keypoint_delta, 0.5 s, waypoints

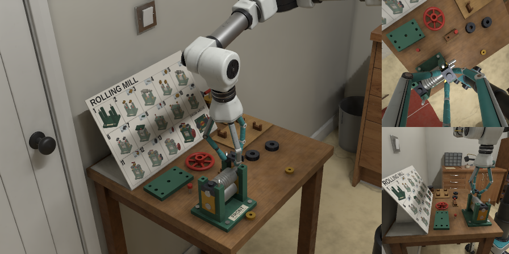R 64 815 1112, 8 99 9, 97 -6 -24, 34, tips 0 -20 199, 24 14 204, -17 15 199. Base. Camera 972, -3 54 84, 100 6 0

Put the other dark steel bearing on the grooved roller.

R499511500516499499487500506t500503499i482490495m506504499 B500500500
